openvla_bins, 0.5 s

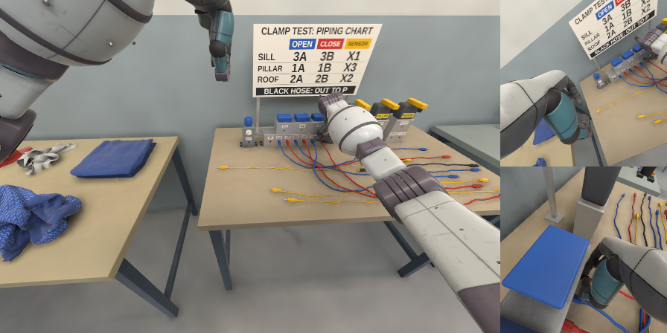R 380 -129 931, -29 56 77, 96 17 23, 0, tips 22 43 133, 27 70 137, 9 56 79. L -58 -196 390, 0 77 64, 7 64 -76, 13, tips 24 -34 133, 26 -81 135, 8 -55 93. Base. Head -4 40. Camera 531, 0 -77 -64

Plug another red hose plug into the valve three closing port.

131 141 103 128 128 128 14 127 123 128 127 134 128 128 128 129 128 128 128 128 128 128 28 128 128 128 128 128 128 128 128 128 128 128 128 128 128
